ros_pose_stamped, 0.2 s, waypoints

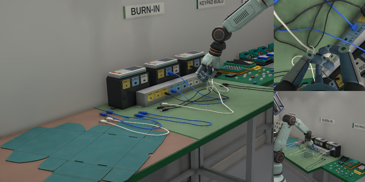R 491 110 871, 32 10 -94, 95 -3 32, 14, tips 0 28 100, 7 2 129, -9 2 129. Base. Camera -528 1545 1338, 69 -67 -27, -70 -71 -6
pose: {position: {x: 0.4910, y: 0.1100, z: 0.8709}, orientation: {x: 0.701, y: 0.693, z: 0.150, w: 0.079}}
gripper: {position: 0.0141}
thumb: {thumb_x: 0.0000, thumb_y: 0.0282, thumb_z: 0.1005}
index: {index_x: 0.0075, index_y: 0.0022, index_z: 0.1289}
middle: {middle_x: -0.0089, middle_y: 0.0024, middle_z: 0.1289}
base: {forward: 0.0000, left: 0.0000, turn_left: 0.000}

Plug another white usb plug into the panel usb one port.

pose: {position: {x: 0.5155, y: 0.0800, z: 0.8509}, orientation: {x: 0.716, y: 0.678, z: 0.148, w: 0.082}}
gripper: {position: 0.0004}
thumb: {thumb_x: 0.0000, thumb_y: 0.0279, thumb_z: 0.0997}
index: {index_x: -0.0012, index_y: 0.0014, index_z: 0.1229}
middle: {middle_x: 0.0002, middle_y: 0.0014, middle_z: 0.1230}
